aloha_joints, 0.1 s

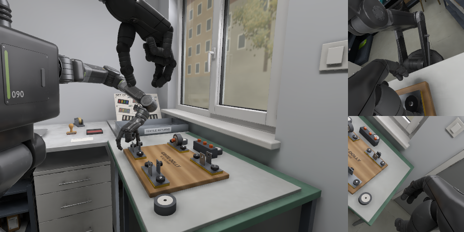R joints -23 132 43 121 112 -43 24, 415 -157 348, 0 0 -100, 82 58 0, 37, tips 15 21 124, 24 72 125, 6 73 125, -10 40 66, -22 39 59. L joints 96 77 -120 109 117 -78 -118, 262 349 57, 1 0 -100, 76 65 0, 75, tips 15 -2 125, 24 -92 125, 7 -92 125, -10 -40 66, -22 -39 60. Torso joints 275. Base. Camera 466 -503 335, 1 99 -15, 100 0 2
[1.674, 1.352, -2.096, 1.907, 2.045, -1.362, -2.061, 0.79, 0.015, -0.002, 0.125, 0.024, -0.092, 0.125, 0.007, -0.092, 0.125, -0.010, -0.040, 0.066, -0.022, -0.039, 0.060, -0.406, 2.312, 0.743, 2.110, 1.949, -0.752, 0.422, 0.38, 0.015, 0.021, 0.124, 0.024, 0.072, 0.125, 0.006, 0.073, 0.125, -0.010, 0.040, 0.066, -0.022, 0.039, 0.059, 0.275, 0.000, 0.000, 0.000]

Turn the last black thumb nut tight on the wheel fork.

[1.671, 1.343, -2.091, 1.879, 2.053, -1.372, -2.080, 0.61, 0.015, -0.011, 0.125, 0.024, -0.081, 0.125, 0.007, -0.082, 0.125, -0.010, -0.041, 0.066, -0.021, -0.040, 0.059, -0.406, 2.312, 0.743, 2.110, 1.949, -0.752, 0.422, 0.38, 0.014, 0.021, 0.124, 0.024, 0.072, 0.126, 0.006, 0.072, 0.125, -0.010, 0.040, 0.066, -0.021, 0.039, 0.059, 0.275, 0.000, 0.000, 0.000]
